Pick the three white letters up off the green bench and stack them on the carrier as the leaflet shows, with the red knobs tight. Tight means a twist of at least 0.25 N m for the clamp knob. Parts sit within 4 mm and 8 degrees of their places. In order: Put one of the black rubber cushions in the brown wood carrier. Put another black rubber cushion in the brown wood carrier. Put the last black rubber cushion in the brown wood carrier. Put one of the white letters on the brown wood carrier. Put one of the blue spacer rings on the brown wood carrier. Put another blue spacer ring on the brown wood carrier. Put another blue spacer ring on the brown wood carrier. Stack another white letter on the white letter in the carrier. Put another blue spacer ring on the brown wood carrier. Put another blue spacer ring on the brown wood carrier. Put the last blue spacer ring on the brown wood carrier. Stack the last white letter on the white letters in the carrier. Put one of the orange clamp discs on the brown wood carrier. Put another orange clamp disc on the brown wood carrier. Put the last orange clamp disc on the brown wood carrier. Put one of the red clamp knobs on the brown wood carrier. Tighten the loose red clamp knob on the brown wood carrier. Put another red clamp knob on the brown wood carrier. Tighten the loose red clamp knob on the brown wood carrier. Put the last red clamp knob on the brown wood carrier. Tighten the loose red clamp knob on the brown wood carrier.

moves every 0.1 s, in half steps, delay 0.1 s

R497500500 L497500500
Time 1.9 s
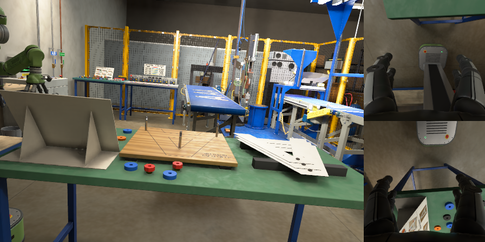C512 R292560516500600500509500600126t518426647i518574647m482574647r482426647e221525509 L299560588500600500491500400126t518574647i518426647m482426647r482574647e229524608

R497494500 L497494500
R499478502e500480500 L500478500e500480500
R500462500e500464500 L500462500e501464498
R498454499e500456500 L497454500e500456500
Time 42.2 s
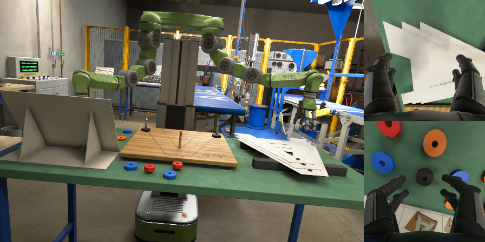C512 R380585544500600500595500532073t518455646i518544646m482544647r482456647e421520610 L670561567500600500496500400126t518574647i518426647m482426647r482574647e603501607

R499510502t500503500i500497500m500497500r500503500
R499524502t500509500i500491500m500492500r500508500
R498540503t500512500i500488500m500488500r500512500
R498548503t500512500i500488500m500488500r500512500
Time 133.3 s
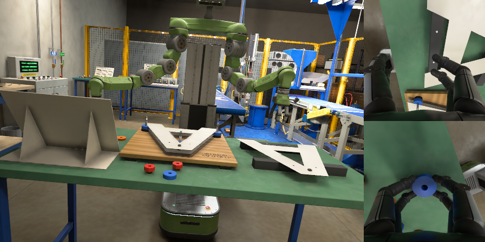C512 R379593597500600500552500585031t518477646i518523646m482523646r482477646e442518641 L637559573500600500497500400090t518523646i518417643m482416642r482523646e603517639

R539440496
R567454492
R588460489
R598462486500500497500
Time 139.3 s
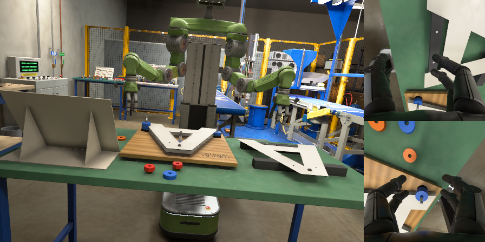C512 R432559578500600500458500591073t519456646i518545646m482544646r482456646e470512644 L637559573500600500497500400090t518523646i518417643m482416642r482523646e603517639

hold
R500498503500500500500
hold
B503498500
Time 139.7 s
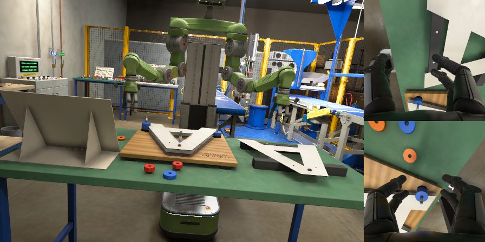C512 R432559579500600500458500591073t519456646i518545646m482544646r482456646e470512644 L637559573500600500497500400090t518523646i518417643m482416642r482523646e603517639

B512492499
B525484497
B535476495
B541472495
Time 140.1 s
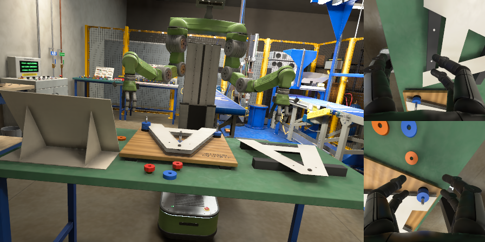C512 R428558574500600499459501591073t519456646i518545646m482544646r482456646e463512635 L633559567499600499497499400090t518523646i518417643m482416642r482523646e596517629

B542472495
B537475495
B528481496
B515490498
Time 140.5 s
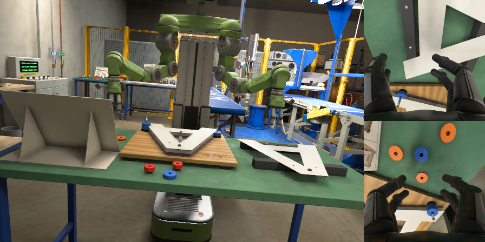C512 R413560557501600501460500592073t519456646i518545646m482544646r482456646e454512623 L618559547500600501495501400090t518523646i518417643m482416642r482523646e587517616

R512488517
hold
hold
hold
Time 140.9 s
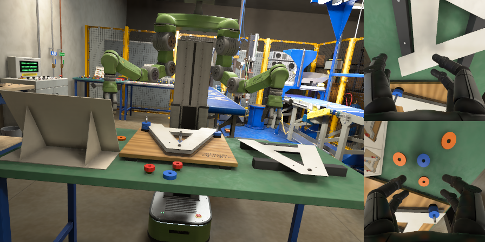C512 R411559556500600500460500592073t519456646i518545646m482544646r482456646e451512620 L616559546500600500495500400090t518523646i518417643m482416642r482523646e584517613

hold
hold
hold
hold
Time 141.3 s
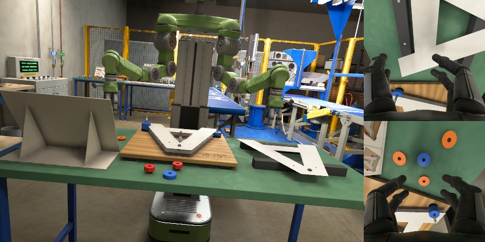C512 R411559555500600500460500592073t519456646i518545646m482544646r482456646e451512619 L616559545500600500495500400090t518523646i518417643m482416642r482523646e584517612

hold
hold
R502510501
R501530498
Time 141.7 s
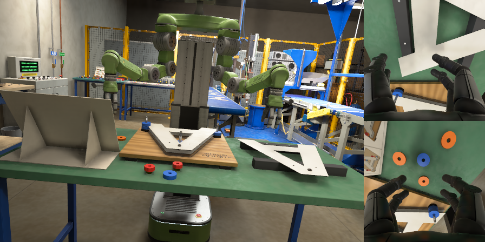C512 R411559556500600500460500592073t519456646i518545646m482544646r482456646e451512620 L616559546500600500495500400090t518523646i518417643m482416642r482523646e584517612

R501554498
R502574501
R502584504
R502580504
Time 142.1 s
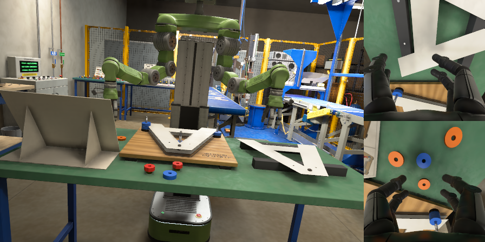C512 R412570555500600501460500592073t519456646i518545646m482544646r482456646e452517620 L616559545500600500495500400090t518523646i518417643m482416642r482523646e584517612

R502560504
R502538504
R502516501
R500504503499500502500
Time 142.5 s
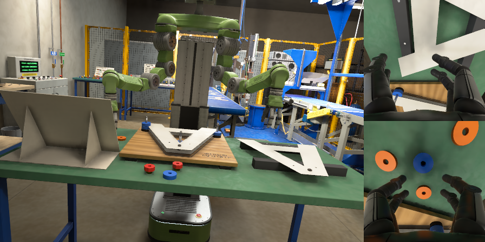C512 R412584555500600500460500592073t519456646i518545646m482544646r482456646e452523621 L616559545500600500495500400090t518523646i518417643m482416642r482523646e584517612

hold
hold
R491498498
R482500493
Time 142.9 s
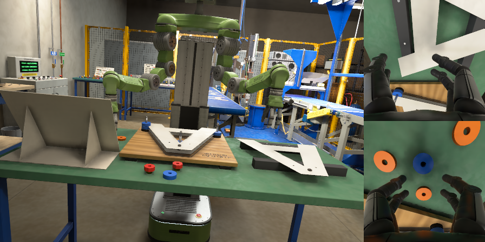C512 R412584555500600500460500592073t519456646i518545646m482544646r482456646e452523621 L616559545500600500495500400090t518523646i518417643m482416642r482523646e584517612

R470500489
R463500486
R467500487
R476500491
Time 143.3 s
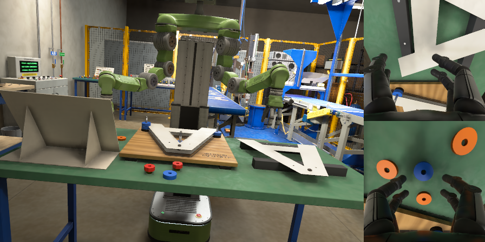C512 R406584553500600500460500592073t519456646i518545646m482544646r482456646e449522617 L616559545500600500495500400090t518523646i518417643m482416642r482523646e584517612

hold
R499498502
hold
hold
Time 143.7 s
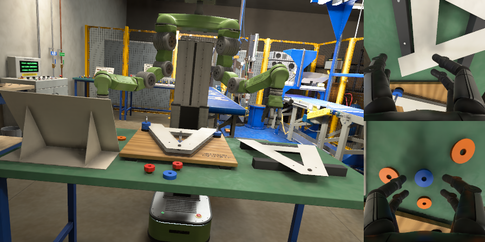C512 R403585551500600500460500592073t519456646i518545646m482544646r482456646e447521615 L616559545500600500495500400090t518523646i518417643m482416642r482523646e584517612

R502508501t500503500i500497500m500497500r500503500
R500522500t500509500i500491500m500491500r500509500
R499536502t500512500i500487500m500488500r500512500
R500546503t500512500i500488500m500488500r500512500
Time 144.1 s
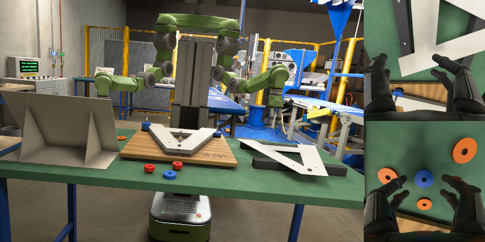C512 R403587551500600500460500592067t519459646i518542646m482541646r482458646e446521615 L616559545500600500495500400090t518523646i518417643m482416642r482523646e584517612

R500540503t500512500i500488500m500488500r500512500
R500526503t500504500i500496500m500496500r500504500
R502512504t500504499i500493499m500494499r500507499
Rt500502500i500499500m500499500r500502500
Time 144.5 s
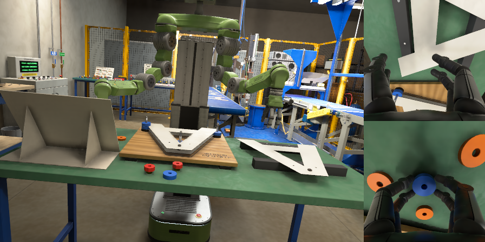C512 R403595551500600500460500592039t519473646i518528646m482528646r482472646e446524615 L616559545500600500495500400090t518523646i518417643m482416642r482523646e584517612

R502500501t500504501i500496501m500496501r500504501
Rt500501501i500500501m500499501r500500501
Rt500504499i500493499m500493499r500507499
Rt500509496i500485495m500485495r500514495
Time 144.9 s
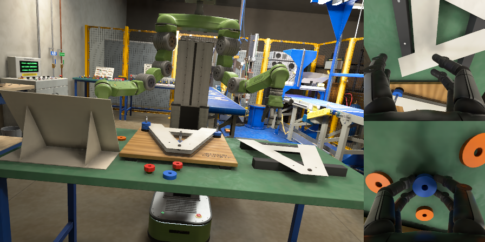C512 R403596551500600500460500592036t519475647i518527647m482527647r482474647e446524615 L616559545500600500495500400090t518523646i518417643m482416642r482523646e584517612

Rt500512495i500480493m500480493r500519493
Ri500482494m500482494
hold
hold
R500486503
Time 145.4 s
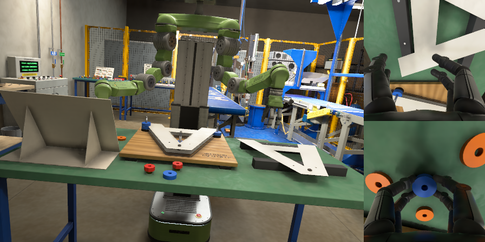C512 R403596551500600500460500592032t519476646i518524646m482525646r482476646e446524615 L616559545500600500495500400090t518523646i518417643m482416642r482523646e584517612

R500470503
R506448499
R517436495
R541438487
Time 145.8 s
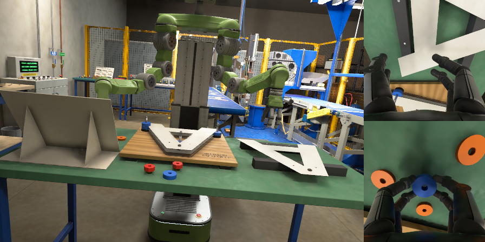C512 R403590551500600500460500592032t519476646i518524646m482525646r482476646e447523615 L616559545500600500495500400090t518523646i518417643m482416642r482523646e584517612

R569448478
R588452473
R598456471
R599460469
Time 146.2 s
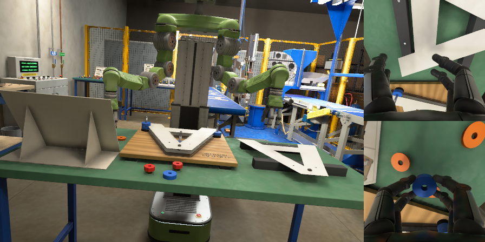C512 R416578547499600500460500592032t519476646i518524646m482525646r482476646e452520616 L616559545500600500495500400090t518523646i518417643m482416642r482523646e584517612

R599464469
R602472469500498497500
R603476470
R603480470
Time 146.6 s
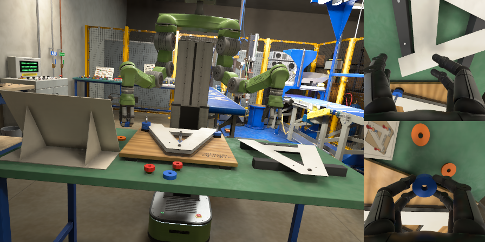C512 R438571540499600500460500592032t519476646i518524646m482525646r482476646e459519614 L616559545500600500495500400090t518523646i518417643m482416642r482523646e584517612

R603482470
R603484470
R606484470
R603484470
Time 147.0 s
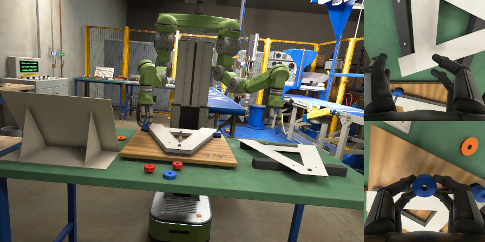C512 R461567533500600500460500592032t519476646i518524646m482525646r482476646e466517610 L616559545500600500495500400090t518523646i518417643m482416642r482523646e584517612

R603484470
R603484470
R602484471
R595488474
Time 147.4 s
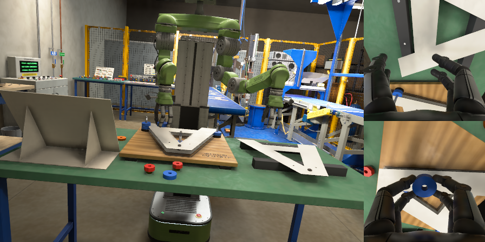C512 R484564526500600500460500592032t519476646i518524646m482525646r482476646e475514602 L616559545500600500495500400090t518523646i518417643m482416642r482523646e584517612

R583492476
R558500482
R532508492
R511506499
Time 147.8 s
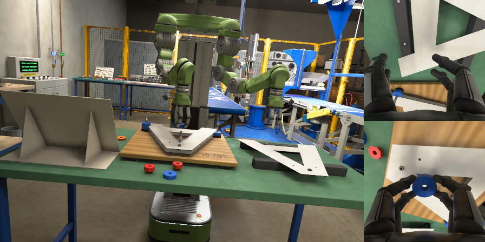C512 R502563521499600500460500591032t519476646i518524646m482525646r482476646e483511595 L617559545500600500495500400090t518523646i518417643m482416642r482523646e584517612

hold
hold
hold
hold
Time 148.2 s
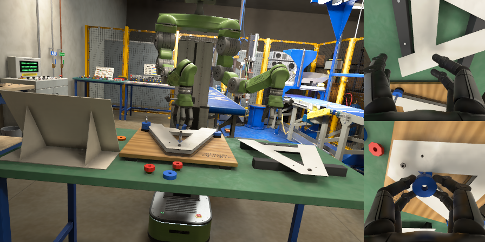C512 R504564521500600500460500591032t519476646i518524646m482525646r482476646e484511595 L616559545500600500495500400090t518523646i518417643m482416642r482523646e584517612

hold
R496500502
hold
hold
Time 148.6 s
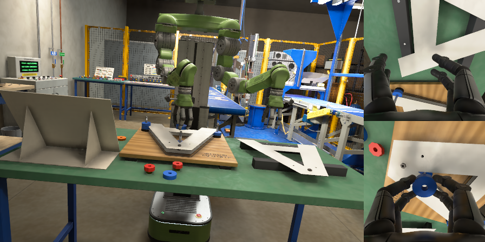C512 R504564521500600500460500591032t519476646i518524646m482525646r482476646e483511595 L616559545500600500495500400090t518523646i518417643m482416642r482523646e584517612

hold
R496510502
R496522502
R498532503
R499534502
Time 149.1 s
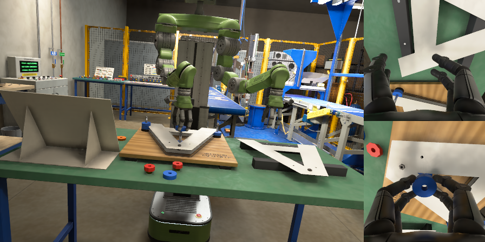C512 R504566521500600500460500592032t519476646i518524646m482525646r482476646e483512595 L616559545500600500495500400090t518523646i518417643m482416642r482523646e584517612

R499540502
R498542503
R498538503
R496544505
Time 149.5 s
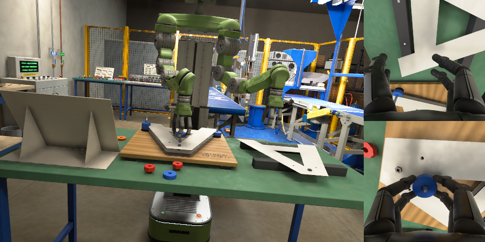C512 R504574520500600499460501592032t519477645i518525646m482525645r482477645e483515595 L616559545500600500495500400090t518523646i518417643m482416642r482523646e584517612

R497528500
hold
hold
hold
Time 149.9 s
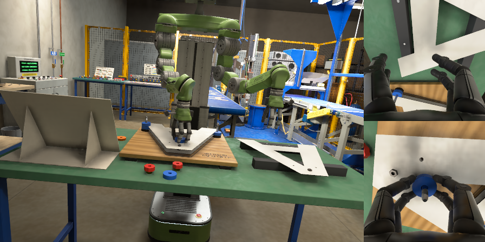C512 R504580520500600500460500592032t519476645i518524646m482524646r482476645e483517596 L616559545500600500495500400090t518523646i518417643m482416642r482523646e584517612

R498500503t500506499i500492498m500491498r500509498
Rt500501500i500499500m500500501r500501500
Rt500499500i500501500m500501500r500499500
R498498503t500499500i500502500m500501500r500499500
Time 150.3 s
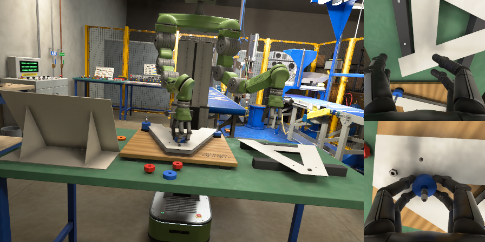C512 R504580521500600500460500591034t519475646i518525646m482526646r482475646e483517596 L616559545500600500495500400090t518523646i518417643m482416642r482523646e584517612

R498486503t500498500i500502500m500502500r500498500
R498470503t500497500i500503500m500503500r500498500
R499444502t500490500i500509500m500510500r500490500
R496428502500502500500t499485500i500514500m500514500r500485500
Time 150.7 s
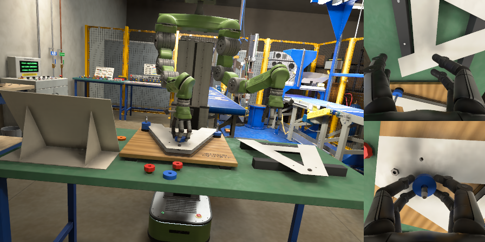C512 R504577521500600499460501592038t519473646i518527646m482528646r482473646e483516596 L616559545500600500495500400090t518523646i518417643m482416642r482523646e584517612

R483432502t499486500i500515500m500514500r500485500
R464448500500504500500
R436470497503506500500m500505500
R411484493503506500500t500498501i500502501r500498501
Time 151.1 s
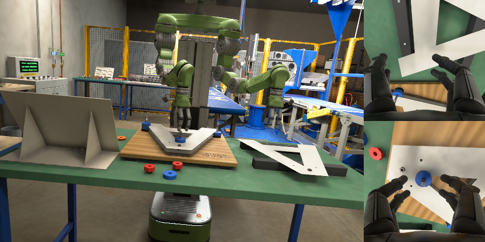C512 R500563520500600499461501592069t518458646i518542646m482542646r482458646e482512596 L617559545500600500495500400090t518523646i518417643m482416642r482523646e584517612

R395490493500508500500
R390490494500508500500
R388490495502508501500
R390490494502510501500
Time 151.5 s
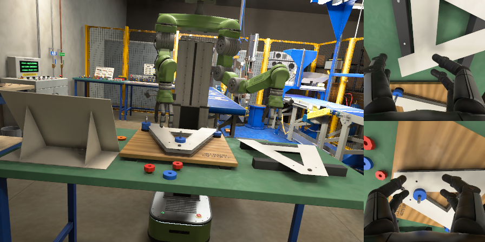C512 R479561518501600500467501594073t518456647i518544647m482544646r482456647e473511595 L616559545500600500495500400090t518523646i518417643m482416642r482523646e584517612

R390490494499510502500
R393490494499508502500
R400492494500508500500
R410494494500508500500e461478484
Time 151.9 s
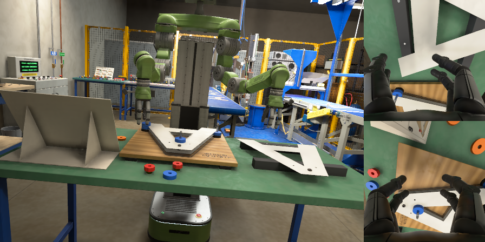C512 R456559516501600500473500596073t518456647i518544647m482544646r482456647e463508592 L616559545500600500495500400090t518523646i518417643m482416642r482523646e584517612

R433498498
R460504502499502502500
R483502502
R496498502
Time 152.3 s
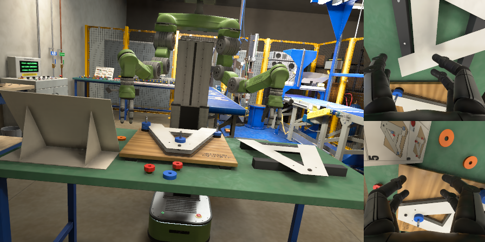C512 R441559515501600500477500597073t518456647i518544647m482544646r482456647e456505590 L616559545500600500495500400090t518523646i518417643m482416642r482523646e584517612

hold
hold
hold
hold
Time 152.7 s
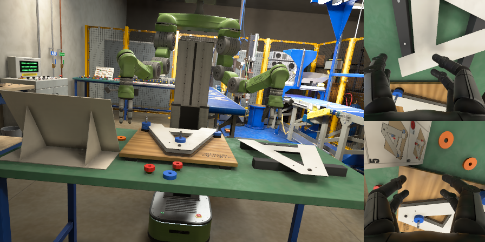C512 R440559515500600500477500597073t518456647i518544647m482544646r482456647e456505590 L616559545500600500495500400090t518523646i518417643m482416642r482523646e584517612

hold
hold
R502498504
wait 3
B496500500
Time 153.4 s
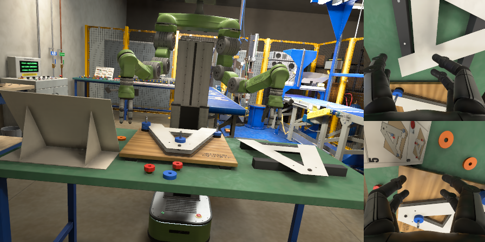C512 R440559515500600500477500597073t518456647i518544647m482544646r482456647e456506590 L616559545500600500495500400090t518523646i518417643m482416642r482523646e584517612

B485500500
B469500500
B455500500
B448500500
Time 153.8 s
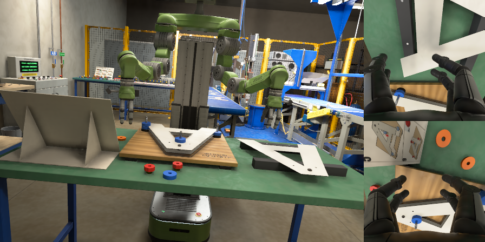C512 R441560519500600501477499597073t518456647i518544647m482544646r482456647e457506597 L616560549500600501495501400090t518523646i518417643m482416642r482523646e584517619

B447500500
R499498504 B452500500
B464500500
B481500500
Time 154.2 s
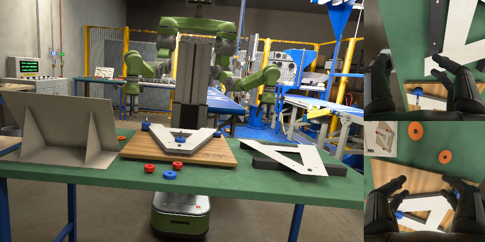C512 R441558546500600499477501597073t518456647i518544647m482544646r482456647e457506619 L617558576500600499495499400090t518523646i518417643m482416642r482523646e585517641

hold
hold
hold
hold
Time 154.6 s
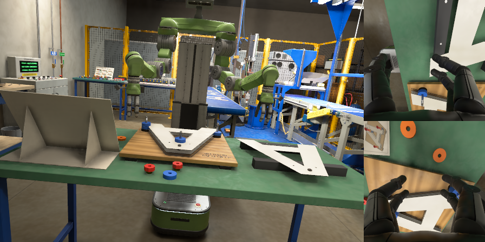C512 R441559548500600500477500597073t518456647i518544647m482544646r482456647e457505623 L617559578500600500495500400090t518523646i518417643m482416642r482523646e585517645

hold
hold
hold
hold
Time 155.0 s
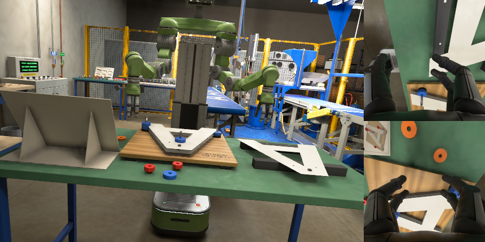C512 R441559548500600499477501597073t518456647i518544647m482544646r482456647e457506624 L617559579500600500495500400090t518523646i518417643m482416642r482523646e585517646

hold
hold
B502500501
B507501504
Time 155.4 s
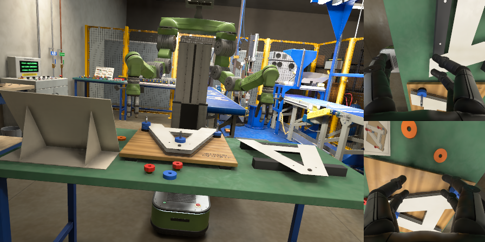C512 R441559547500600500477500597073t518456647i518544647m482544646r482456647e457505623 L617559578500600500495500400090t518523646i518417643m482416642r482523646e585517645

B514503508
B522505512
R502502494 B530506515
B537508519
